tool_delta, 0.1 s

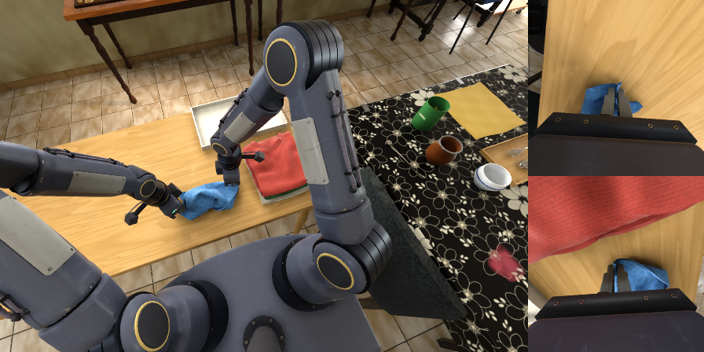R -105 710 365, -5 100 -4, 14 -3 -99, 5. L -265 710 272, 15 98 10, -71 4 71, 5. Base. Camera 726, 0 88 48, 100 0 0

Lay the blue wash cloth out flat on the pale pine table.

R499500495500500499501 L500500495500500501501 B500500500
